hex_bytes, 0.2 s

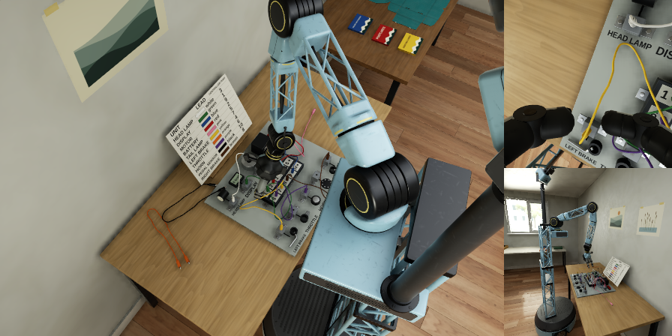R 36 1433 782, -26 93 -28, 24 34 91, 23, tips 0 -24 158, 30 124 157, 0 22 160, -30 119 162. Base. Camera 1657, 0 85 53, 100 0 0

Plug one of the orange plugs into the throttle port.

9916B390A7FE7D2509D96800800800800800800800800800800800800800800800
